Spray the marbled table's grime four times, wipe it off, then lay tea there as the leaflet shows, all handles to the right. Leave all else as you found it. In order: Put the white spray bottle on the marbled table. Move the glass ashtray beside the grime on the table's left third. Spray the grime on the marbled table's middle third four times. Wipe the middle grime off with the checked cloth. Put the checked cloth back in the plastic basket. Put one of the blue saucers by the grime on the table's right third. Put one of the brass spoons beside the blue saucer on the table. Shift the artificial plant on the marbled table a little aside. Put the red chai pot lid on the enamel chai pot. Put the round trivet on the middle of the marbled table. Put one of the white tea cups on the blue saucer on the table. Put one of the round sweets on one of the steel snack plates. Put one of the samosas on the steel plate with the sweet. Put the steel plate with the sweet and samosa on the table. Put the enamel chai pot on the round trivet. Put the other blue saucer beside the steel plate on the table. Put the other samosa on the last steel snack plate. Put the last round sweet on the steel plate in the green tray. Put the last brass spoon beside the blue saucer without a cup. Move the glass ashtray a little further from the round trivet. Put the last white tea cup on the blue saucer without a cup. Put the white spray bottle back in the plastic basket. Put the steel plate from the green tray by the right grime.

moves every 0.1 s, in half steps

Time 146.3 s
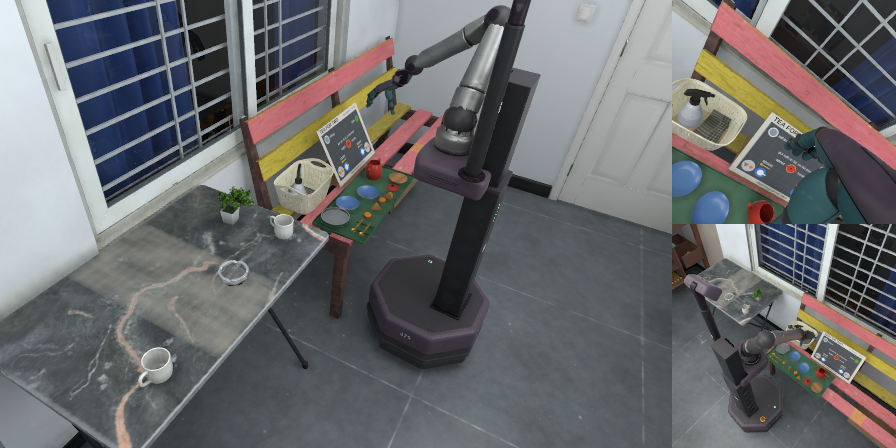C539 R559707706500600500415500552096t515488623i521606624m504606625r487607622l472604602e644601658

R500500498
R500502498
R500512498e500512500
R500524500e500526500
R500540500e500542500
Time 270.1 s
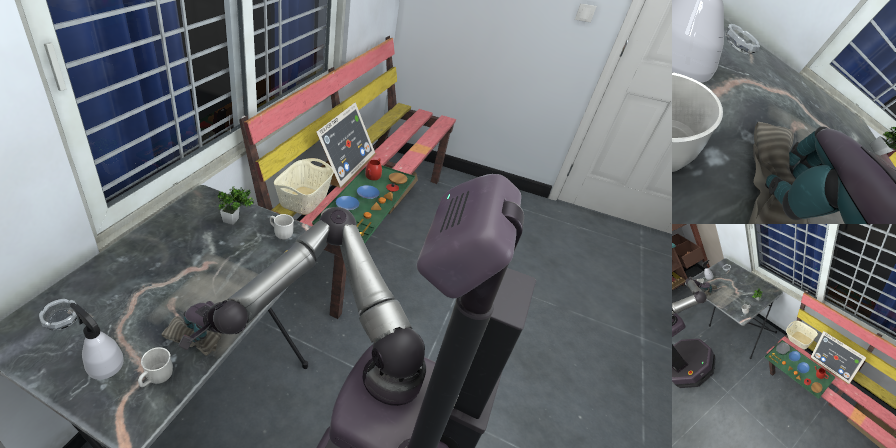C539 R425757438488599511428484567000t527544621i518561625m504546625r488547622l473549609e512689477

R618502448e538484512
R607502487500506498500
R593502533498514500500
R579502577498524500500e587492525
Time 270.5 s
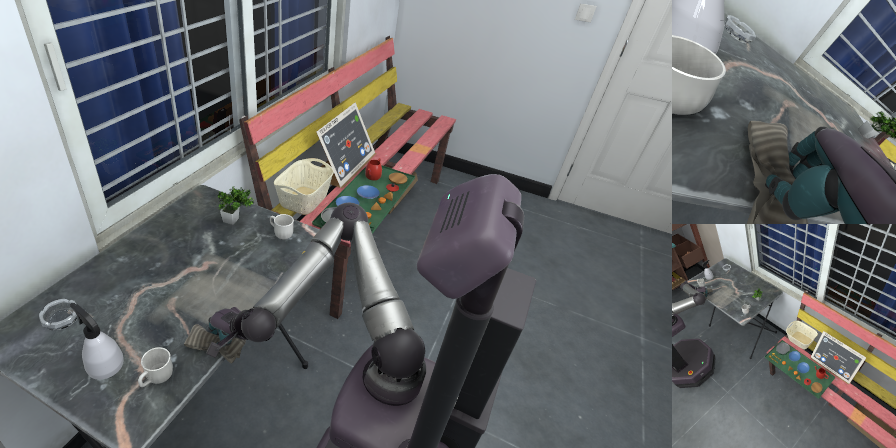C539 R440757435488599511429483569000t527544621i518561625m504546625r488547622l473549609e520686479

R570502601498530500500e597496525
R564502612500532498500e596496521
R562502618500534498500e599496517
R562502618500534498500e595498513
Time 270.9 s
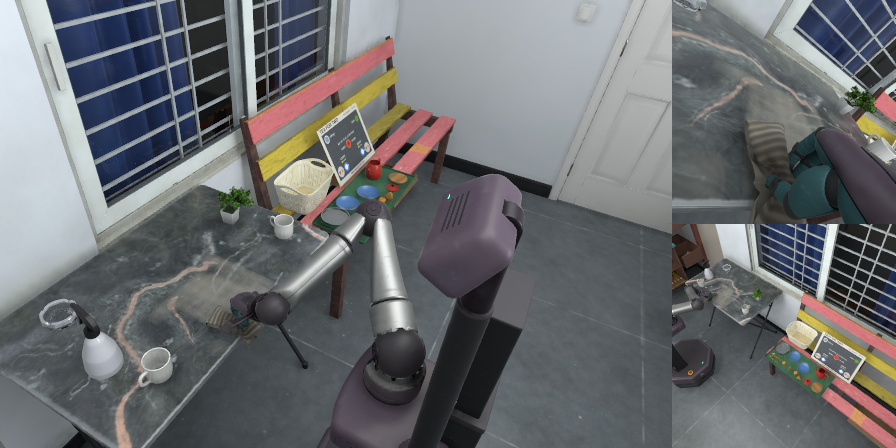C539 R450757451490599513441484579000t527544621i518561625m504546625r488547622l473549609e535685483

R562502620500534500500e593498506
R560502620500534500500e591498504
R560500620500534500500e588500501
R560500620500534498500e582504499
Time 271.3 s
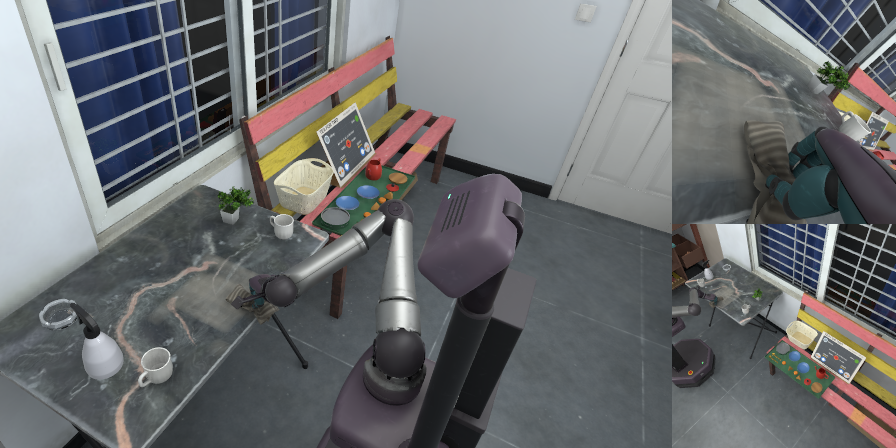C539 R460757472492599514458484589000t526544621i518562625m504546625r488547622l473549609e550685484

R558502619500534498500
R540502615500530498500
R513500609500524500500
R471500596e487512505
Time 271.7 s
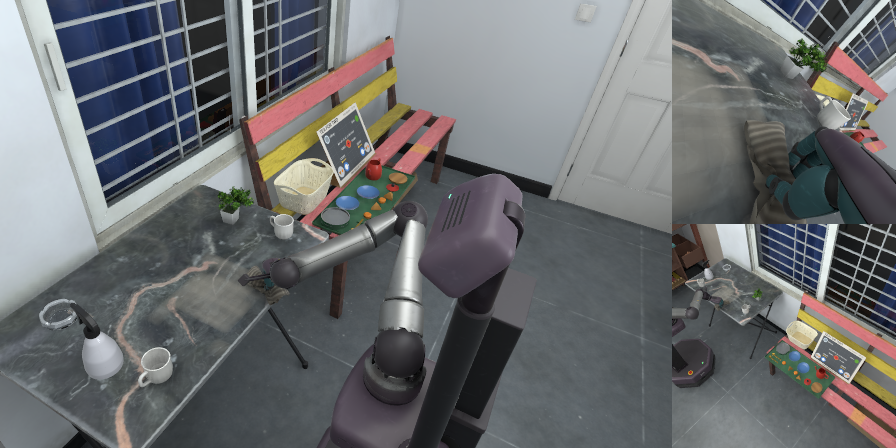C539 R466757489495599515472485595000t526544621i518562625m504546625r488547622l473549609e559685483

R431502581500504500500e452522512
R403502569502498500500e427526515
R390500564502494500500e415528512
R386500561502494500500e412528509
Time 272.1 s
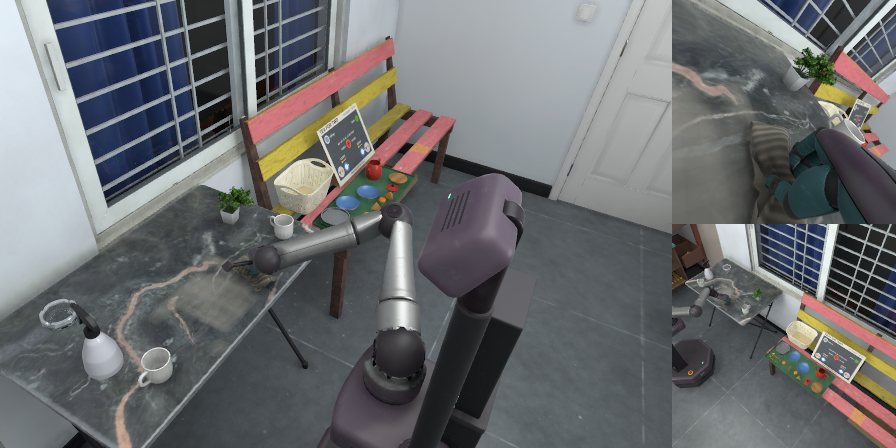C539 R454757499496599515472484595000t526544621i518562625m504546625r488547622l473549609e550689485

R384500561500492500500e411530505
R382500560e408530500
R382500560502492502500e409530496
R382500560502492502500e408532492
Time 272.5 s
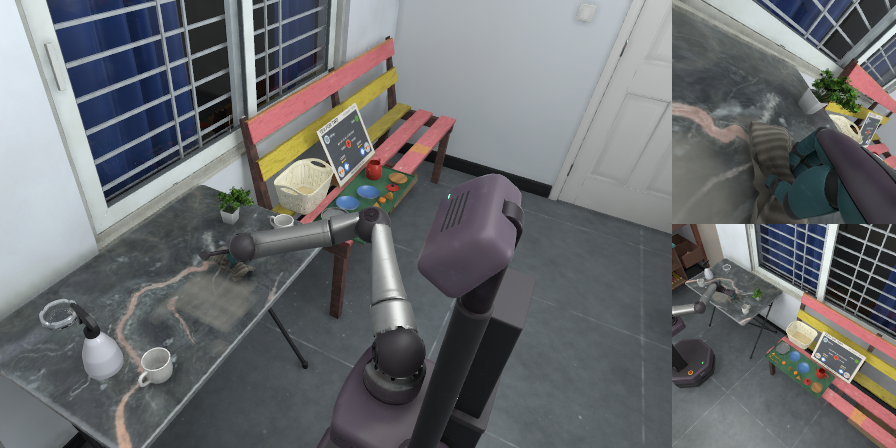C539 R433757510495599514468485593000t526544621i518562625m504546625r488547622l473549609e536693486

R385500557502492502500e404538489
R393500542502492502500
R408500519502490500500
R442500473502488500500
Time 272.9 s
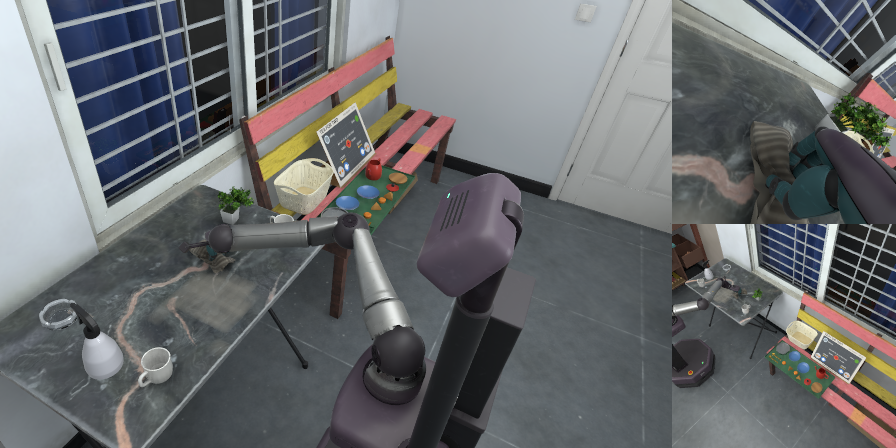C539 R417757517494599514463485592000t526544621i518562625m504546625r488547622l473549609e522698484

R475500427502488500500e485494493
R489500393500486502500e497488495
R485500380500482502500e491490494
R470500377500480500500e474494488
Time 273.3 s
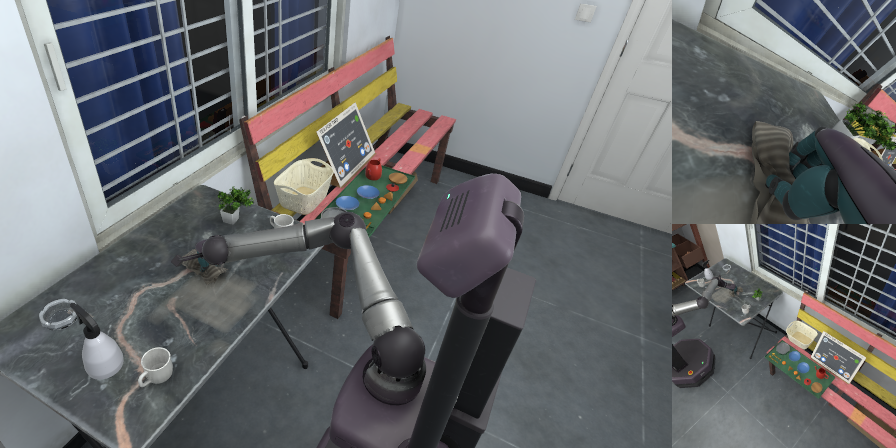C539 R414757502492599514456484588000t526544621i518562625m504546625r488547622l473549609e520696483

R457500378500478500500e457498482
R447500378500478500500e447502478
R442500381500478500500e444504475
R441500379498476500500e439506472
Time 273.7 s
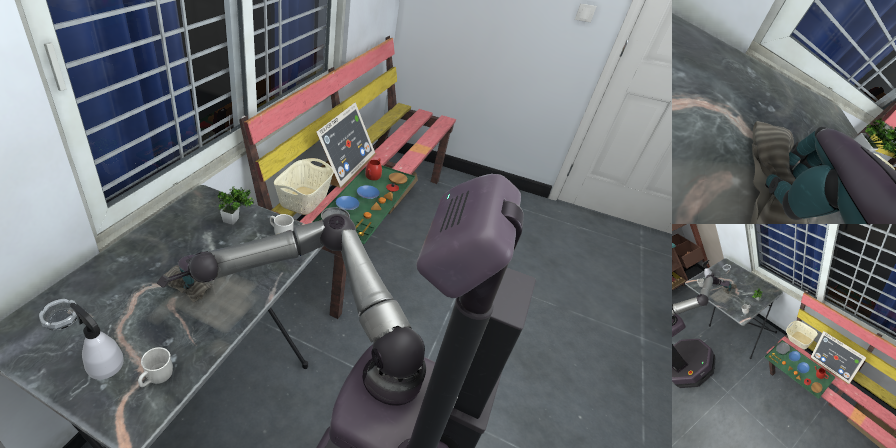C539 R405757483491599514446484582000t527544621i518562625m504546625r488547622l473549609e513696480

R440500380498476500500e439508470
R442500381498476500500e438504466
R451500385500478500500e444504467
R491500394500482500500e471496481
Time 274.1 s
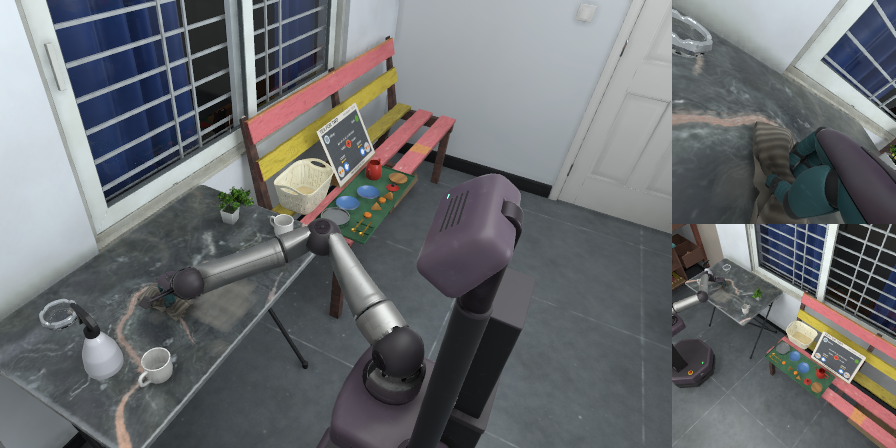C539 R397757467490599512437484576000t527544621i518562625m504546625r488547622l473549609e503697475

R537500414e504488499
R572500460500498502500e539484519
R584500510500508502500e557486529
R581500561500516500500e568488533
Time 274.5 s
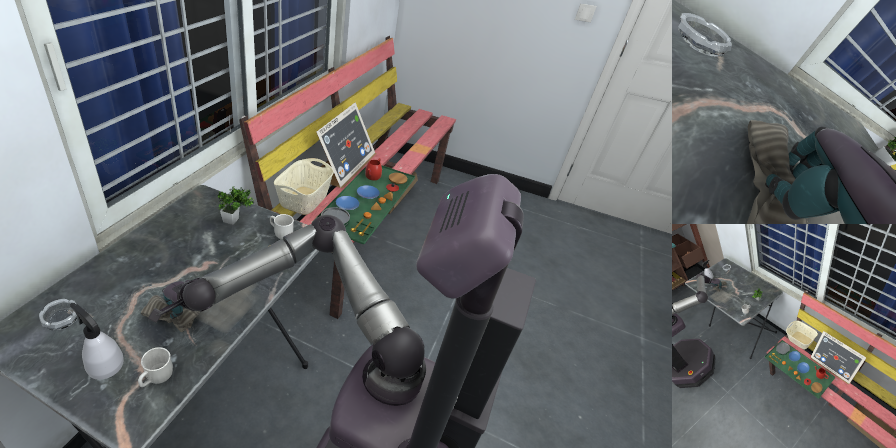C539 R406757459489599512435483574000t527544621i518562625m504546625r488547622l473549609e506694476

R574500592498520500500e572494534
R568500609498524500500e573496532
R565500615498524500500i502481493e570496528
R565500616500526500500e568498525
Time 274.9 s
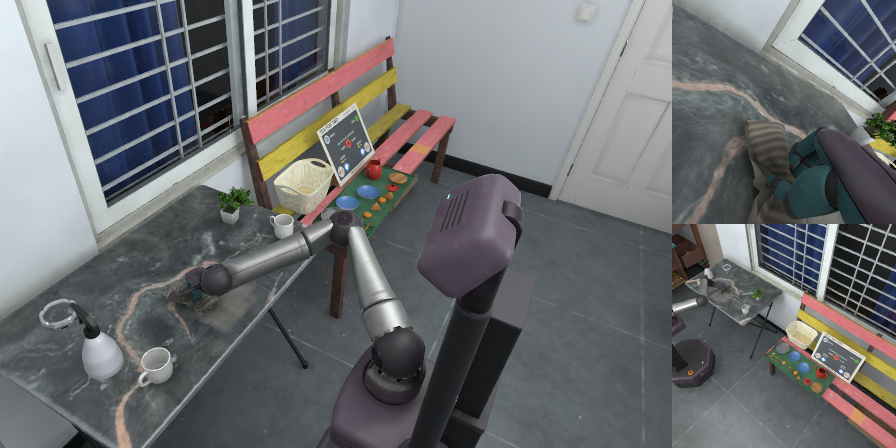C539 R415757473490599513443484581000t527544621i519562625m504546625r488547622l473549609e517693481

R564500618500526500500e567500523
R564500618500526500500e563502520
R565500616500524498500e560502517
R570500603500524498500
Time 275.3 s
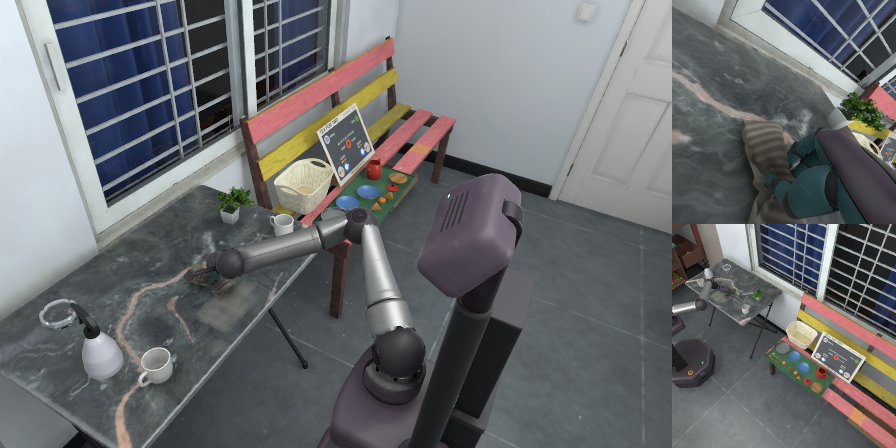C539 R425757491492599514455484588000t527544621i520562625m504546625r488547622l473549609e528693484

R578500583500522500500
R588500536500516500500
R594500492500510500500e569480503
R571500473e551486501
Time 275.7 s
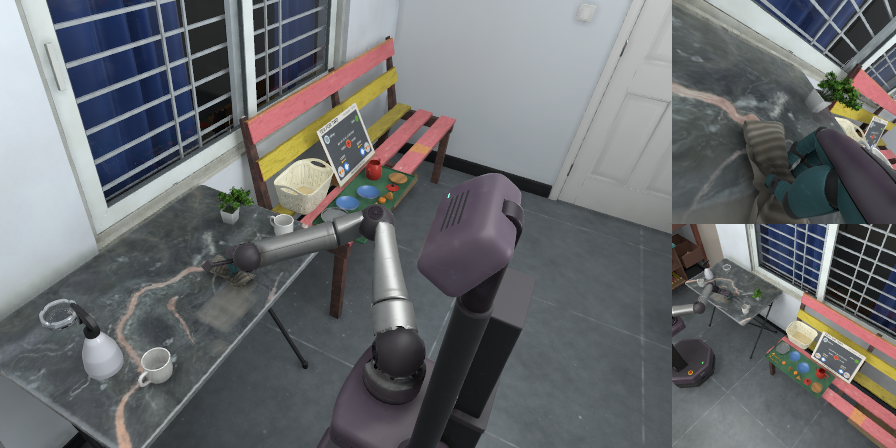C539 R439757499494599514464484592000t527544621i520562625m504546625r488547622l473549609e538691485

R544502479
hold
R507500495
hold
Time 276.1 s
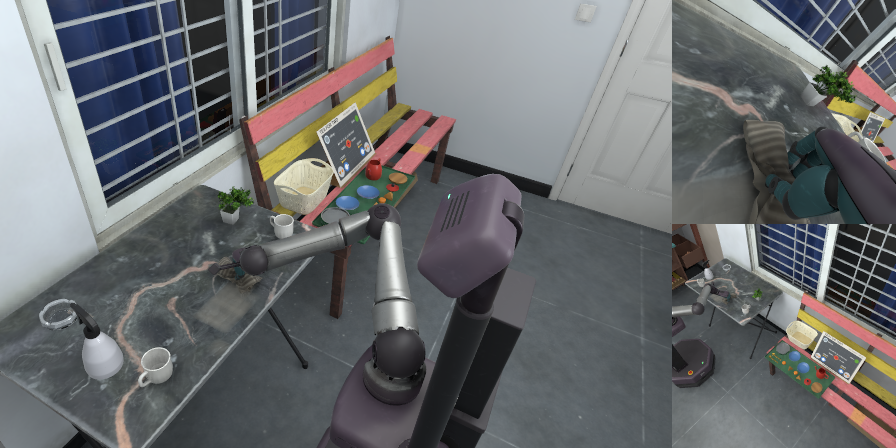C539 R443757497494599515464484592000t527544621i520562625m504546625r488547622l473549609e542690485

hold
R483500464500494500500
R465500427500484500500e458500495
R449500397500478500500e444502494
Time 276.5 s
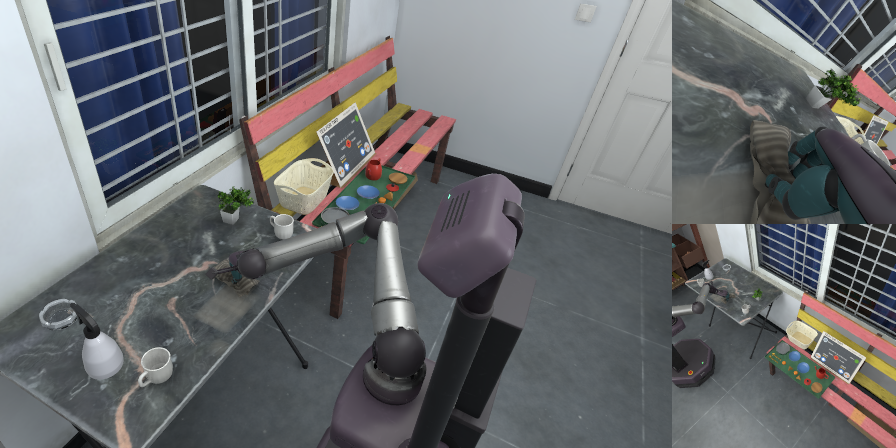C539 R440757491493599514460484590000t527544621i520562625m504546625r488547622l473549609e540690485

R443500385500474500500e434504492
R440500382500474500500e429504489
R440500380500472500500e427504486
R440500380500472500500e422506481
